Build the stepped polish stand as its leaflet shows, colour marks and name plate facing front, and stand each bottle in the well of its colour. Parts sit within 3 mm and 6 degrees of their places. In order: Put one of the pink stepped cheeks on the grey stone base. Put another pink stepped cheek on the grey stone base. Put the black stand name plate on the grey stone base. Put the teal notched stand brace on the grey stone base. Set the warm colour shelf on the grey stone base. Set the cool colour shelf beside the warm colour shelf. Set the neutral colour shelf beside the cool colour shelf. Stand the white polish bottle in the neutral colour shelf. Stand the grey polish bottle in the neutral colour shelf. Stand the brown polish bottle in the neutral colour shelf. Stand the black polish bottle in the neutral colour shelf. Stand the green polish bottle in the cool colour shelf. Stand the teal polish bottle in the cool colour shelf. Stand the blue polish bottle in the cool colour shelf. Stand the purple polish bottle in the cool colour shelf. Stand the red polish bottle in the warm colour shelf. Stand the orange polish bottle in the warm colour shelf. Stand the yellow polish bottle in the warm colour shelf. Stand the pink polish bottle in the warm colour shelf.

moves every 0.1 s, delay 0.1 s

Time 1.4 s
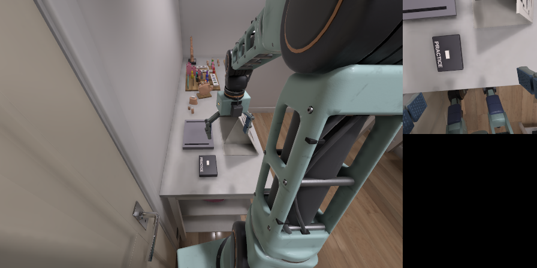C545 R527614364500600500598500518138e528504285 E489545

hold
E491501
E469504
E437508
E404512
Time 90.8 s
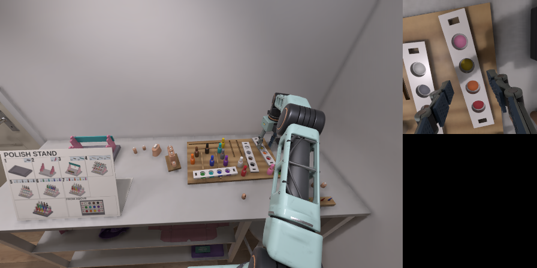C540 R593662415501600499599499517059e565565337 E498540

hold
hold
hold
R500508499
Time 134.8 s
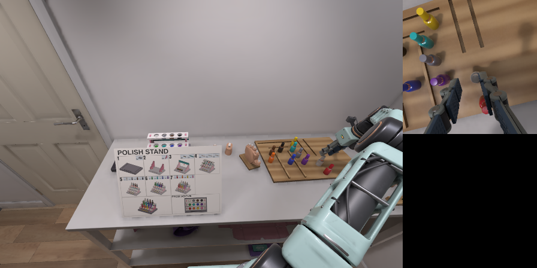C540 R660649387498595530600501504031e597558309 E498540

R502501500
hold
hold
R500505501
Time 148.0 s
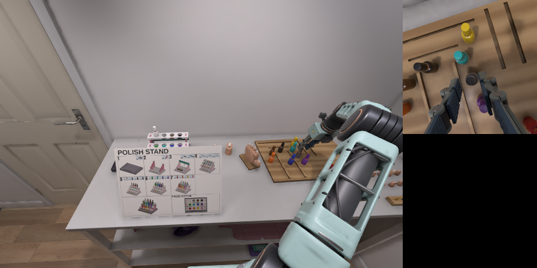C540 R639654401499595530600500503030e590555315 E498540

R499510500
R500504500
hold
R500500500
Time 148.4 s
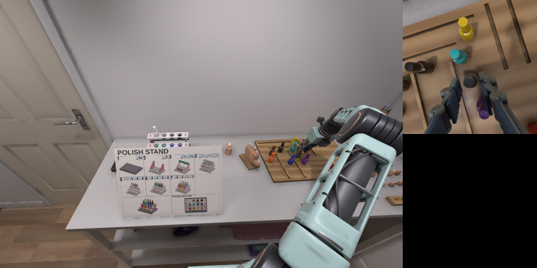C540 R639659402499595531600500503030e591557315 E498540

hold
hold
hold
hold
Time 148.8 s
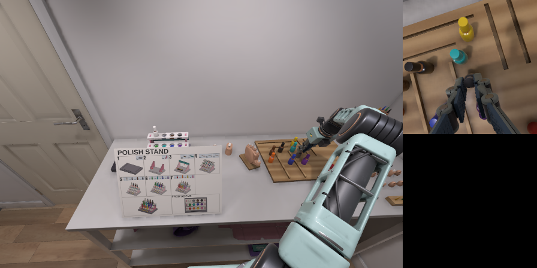C540 R639659401499595531600500503014e591557315 E498540

R497491500500500500494
R491481501
R478472502
R466470503499500500504
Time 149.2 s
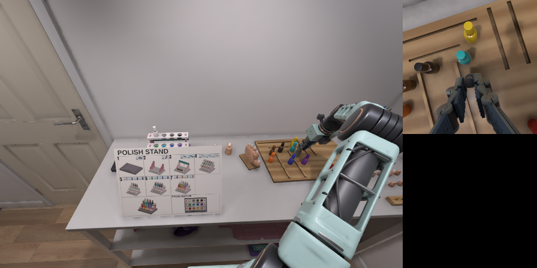C540 R636653402499595531600500503014e589554315 E498540

R458469503
R455470504
R454472504
R453472503
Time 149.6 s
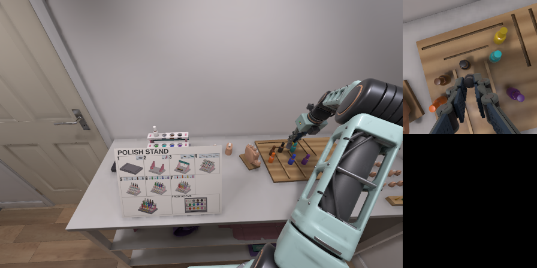C540 R618640404500595531600499503014e579540313 E498540

R453473503
R453474504
R453476504
R451477504
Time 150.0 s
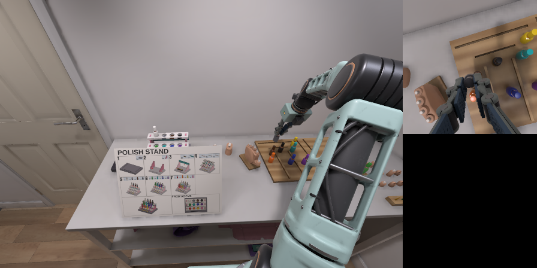C540 R598628406500595531600500503014e567529310 E498540

R451480504
R449483504
R448487504499499500500
R447491504
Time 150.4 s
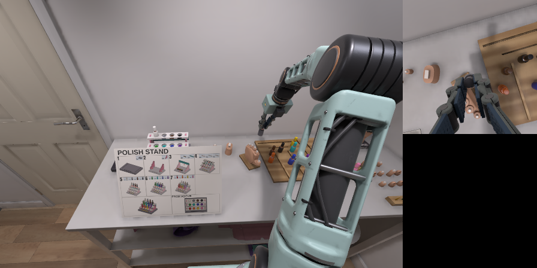C540 R576620408499595531600500503014e555522307 E498540

R446494505
R447496504
R446498504
R446500504
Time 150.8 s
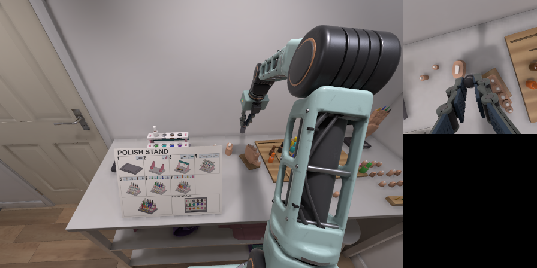C540 R552617410499595531600500503014e545519307 E498540

R447501504
R446502504
R446503505
R447503505
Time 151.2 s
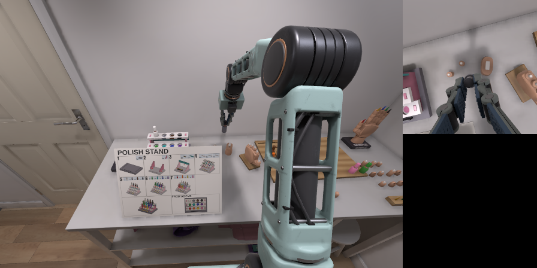C540 R529618412499595531600500503014e535519309 E498540

R447504504
R447504504
R446504504
R446505504
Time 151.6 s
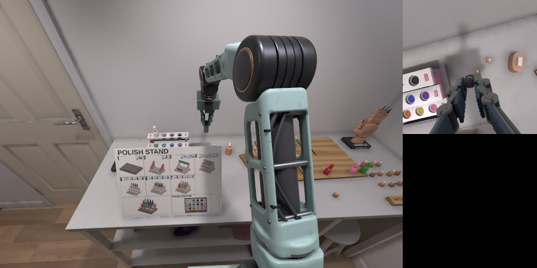C540 R505620415499595531600500503014e525522312 E498540

R447505504
R447505505e477515511
R448505505e477517512
R448505504
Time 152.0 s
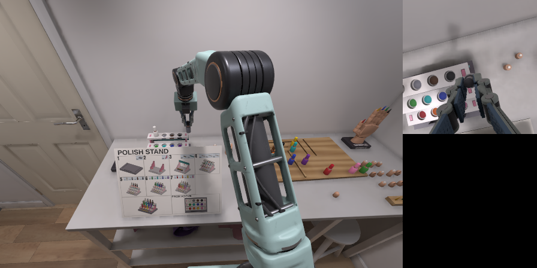C540 R482622417499595531600500503014e514528317 E498540

R447505504
R448506504
R453506504
R462506504
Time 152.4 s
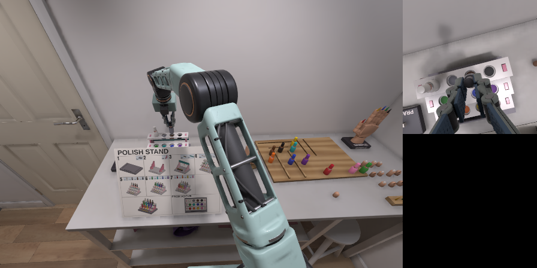C540 R459624419499595531600500504014e502537322 E498540

R476508502
R489509501
R497506501500501501500
R500502500
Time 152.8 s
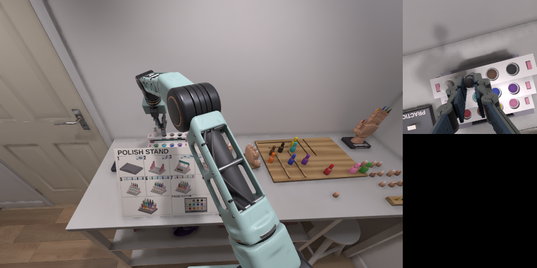C540 R450628420499595531600500504014e495545324 E498540

R500500500500500500500
hold
R500500500
R501502499
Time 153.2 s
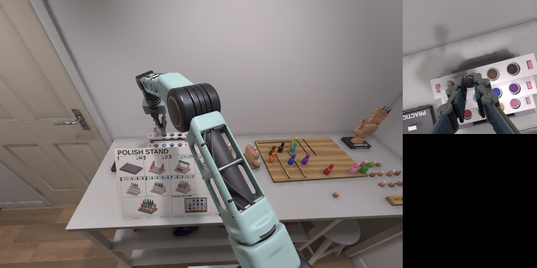C540 R450628420499595531600500503014e495545325 E498540

R501503499501500500500
R501503500
R500503500
R500504500
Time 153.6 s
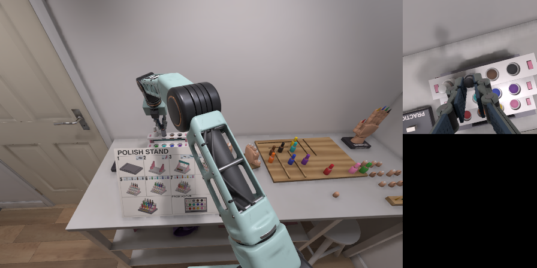C540 R450629420499595532600500503014e495544324 E498540

R500505500
R500504500
R500503500
R500503500
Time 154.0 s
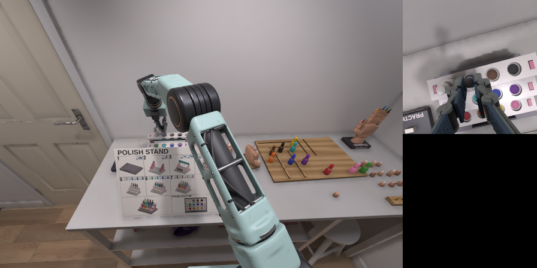C540 R450631420499595532600500503014e495545324 E498540

R500503499
hold
R499500500
hold
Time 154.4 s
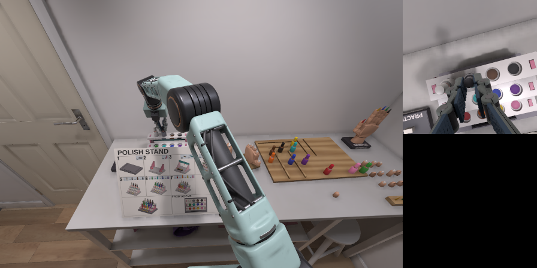C540 R450632420499595532600500503014e495545325 E498540

hold
R500500500500500500510
hold
hold
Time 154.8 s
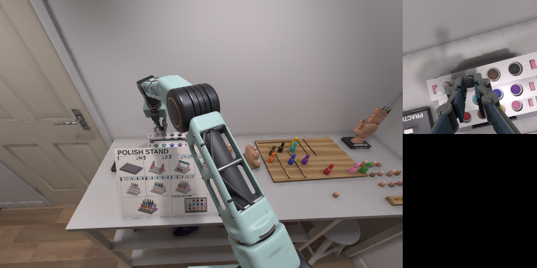C540 R450632420499595532600500503018e495545325 E498540

hold
hold
hold
R500490500
R502480500
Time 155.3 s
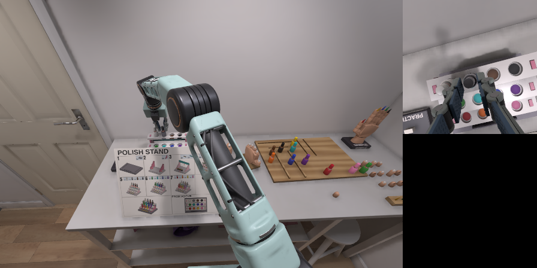C540 R450632420499595532600500503024e495545325 E498540

R509478499
R518483498500500500506
R533490498499500500500
R546496497
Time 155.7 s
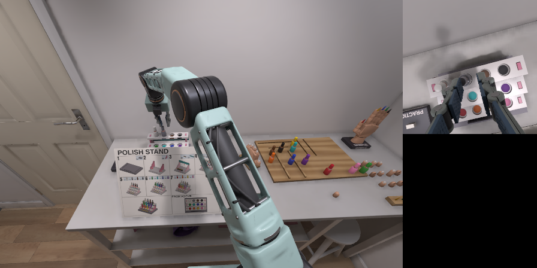C540 R455623419499595532600500503030e498541323 E498540

R553500497499500500500
R555501496
R554502496498500500500
R554502496
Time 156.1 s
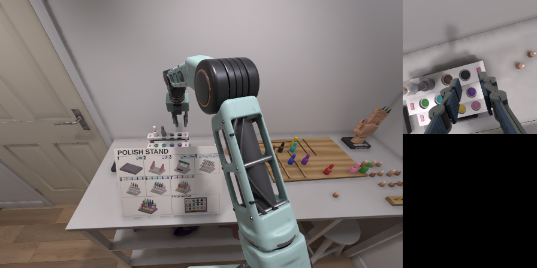C540 R479623418499595531600500503030e510531319 E498540

R554502496498500499500
R554502496
R555502496
R554502496498500500500
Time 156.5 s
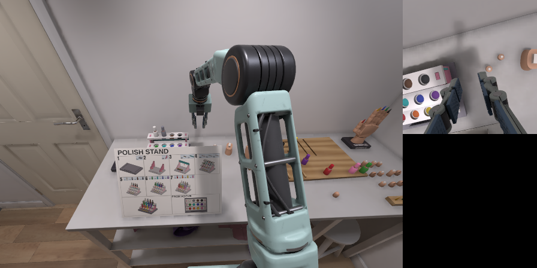C540 R502624415499596529600500503030e521526316 E498540

R555502496
R554503497
R553503497499501500500
R553503496498500499500
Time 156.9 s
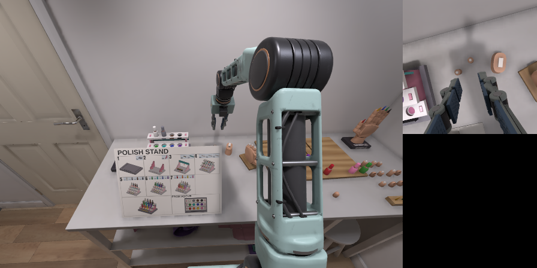C540 R526625413499596527600500503030e532523314 E498540

R555504497498500499500
R555504497
R555505496499500500500
R554506496499500500500
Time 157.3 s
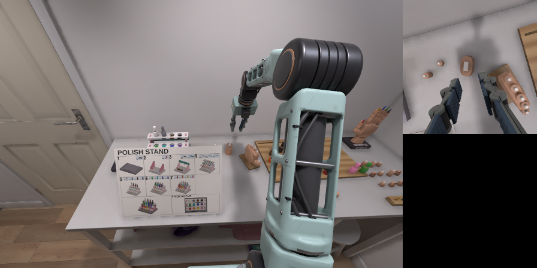C540 R550627411499597525600500503030e542524314 E498540

R554507497
R554508497499500499500e527510503
R554510496499500499500
R552513496499500500500
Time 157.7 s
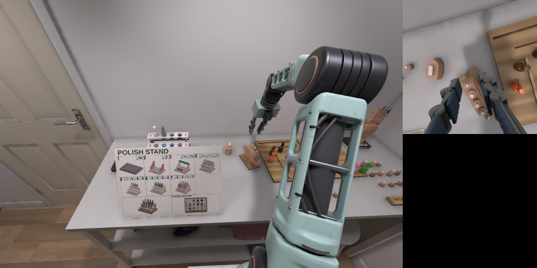C540 R574630409499597523600500504030e554527315 E498540

R551517497499501500500
R549522497499501500500
R543529497
R534532498
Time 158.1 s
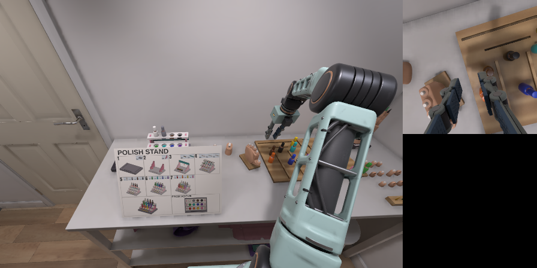C540 R595639407499598521600500503030e565534317 E498540

R520529499500500499500
R508521500
R502511500
hold
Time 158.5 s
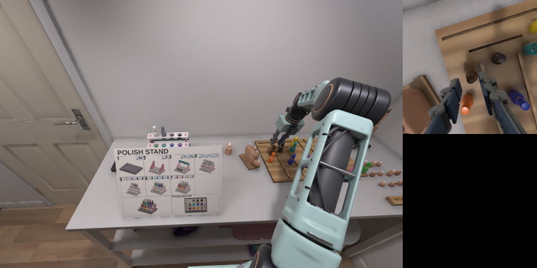C540 R603650407499598521600500503030e572542320 E498540

hold
hold
R500508500
R500517501
